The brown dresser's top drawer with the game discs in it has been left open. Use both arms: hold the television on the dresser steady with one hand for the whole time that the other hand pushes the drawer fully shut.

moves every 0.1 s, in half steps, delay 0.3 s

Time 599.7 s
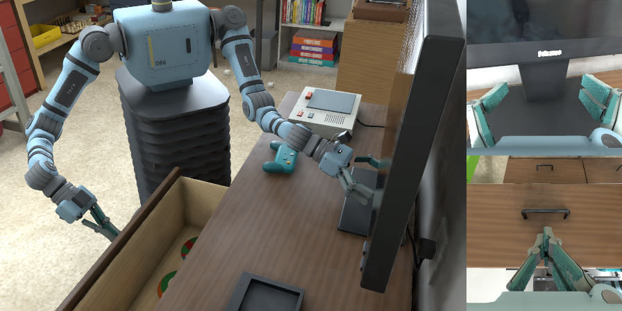C536 R416695434571564472536500593000e356658507 L587663442581526447445500417120e517649527

hold
hold
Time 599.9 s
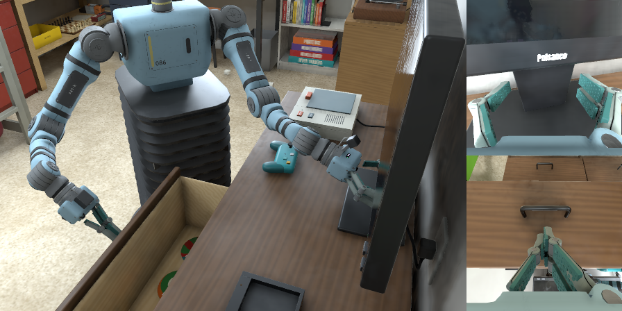C536 R417695434571564472536500593000e356659507 L591664440580526446444500417111e520645525

L500500500500500500460
L500500500500500500460
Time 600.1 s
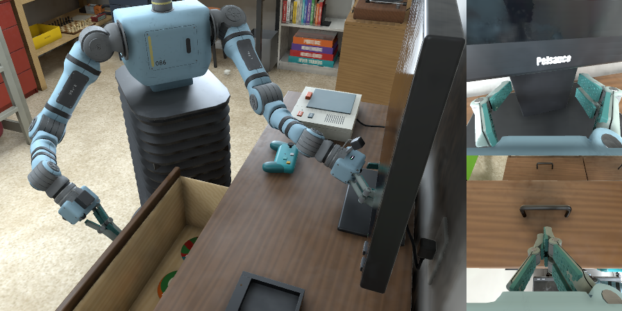C536 R418695434571564472536500593000e357659507 L592664439580526446444500417111e520645524

L500500500500500500460
L500500500500500500460
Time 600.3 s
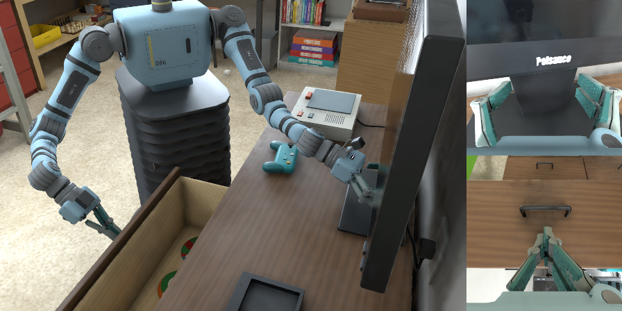C536 R418695434571564472536500593000e357659507 L592664439580526446444500417111e520644524

L500500500500500500460
L500500500500500500490
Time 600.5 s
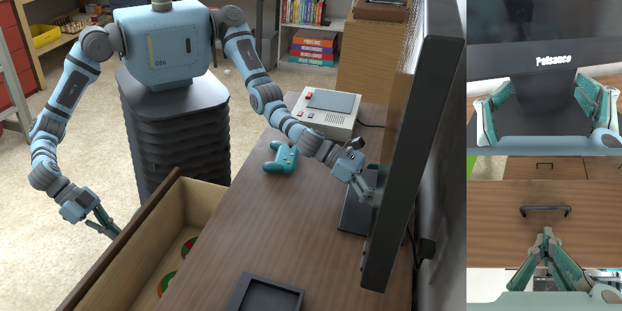C536 R418695434571564472536500593000e357659507 L592664439580526446444500417093e520644524

L500500500500500500490
L500500500500500500490
